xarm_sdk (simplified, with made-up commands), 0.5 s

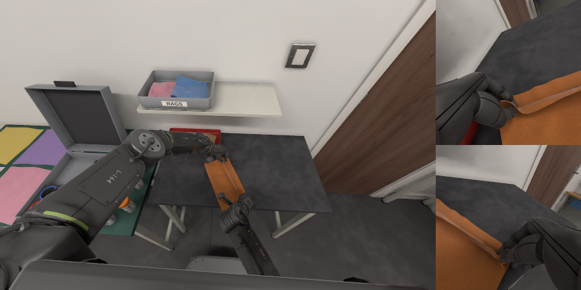R 393 -84 26, 36 15 -92, 56 -83 9, 0, tips 12 39 105, 19 44 106, 1 41 107, -10 38 102, -23 40 92. L 578 5 23, -15 -15 -98, -62 79 -3, 0, tips 14 -38 102, 19 -45 105, 4 -44 104, -11 -41 102, -23 -42 91. Base. Camera 130 4 709, 63 4 -78, 6 -100 0
right.set_servo_cartesian([392.9, -83.6, 25.7, 174.6, -22.2, 36.0])
right.set_gripper_position(0)
right.move_thumb(11.8, 39.2, 104.6)
right.move_index(19.3, 43.7, 106.0)
right.move_middle(1.3, 41.0, 106.9)
right.move_ring(-10.0, 38.4, 102.4)
right.move_little(-22.8, 39.6, 91.8)
left.set_servo_cartesian([578.5, 4.8, 23.4, -178.1, -12.2, -142.4])
left.set_gripper_position(0)
left.move_thumb(13.7, -37.8, 101.9)
left.move_index(19.0, -45.3, 104.6)
left.move_middle(3.9, -43.9, 103.8)
left.move_ring(-10.8, -40.5, 102.2)
left.move_little(-22.7, -42.1, 91.3)
base.move(0.0, 0.0, 0.0)

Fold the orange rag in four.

right.set_servo_cartesian([395.3, -88.1, 25.5, 176.6, -21.9, 35.4])
right.move_thumb(15.1, 63.4, 93.0)
right.move_index(15.8, 27.2, 98.4)
right.move_middle(3.7, 31.9, 102.1)
right.move_ring(-10.0, 38.6, 102.5)
right.move_little(-22.7, 39.6, 91.8)
left.set_servo_cartesian([581.1, 0.2, 22.3, -177.8, -9.4, -142.4])
left.move_thumb(14.8, -50.8, 95.2)
left.move_index(16.5, -35.3, 100.4)
left.move_middle(4.1, -40.0, 101.9)
left.move_ring(-10.8, -40.4, 102.3)
left.move_little(-22.7, -42.7, 91.4)
base.move(-0.1, 0.0, 0.0)
